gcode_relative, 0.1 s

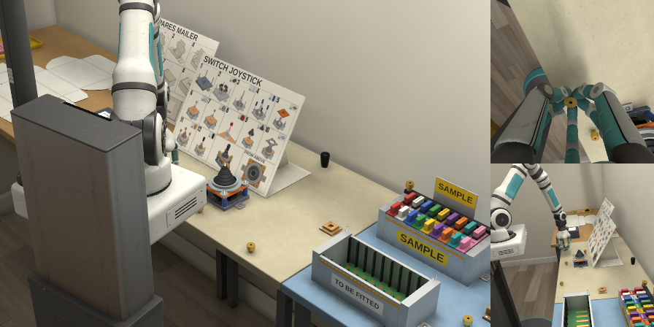R 405 263 852, 0 0 -100, 12 -99 0, 16, tips 0 -16 146, 14 -4 144, 9 11 146, -11 15 145, -19 -6 145. Base. Camera -980 -1042 2034, 69 50 -52, 59 -81 0

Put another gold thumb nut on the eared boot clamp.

G91 G1 X2.7 Y-8.2 Z6.2 A0.1 B0.0 C9.8 S1.4
M100 (thumb) 0.0 1.0 -0.1
M100 (index) -1.0 0.0 0.0
M100 (middle) 0.0 -1.0 0.0
M100 (ring) 1.0 -1.0 0.0
M100 (little) 1.0 0.0 0.1
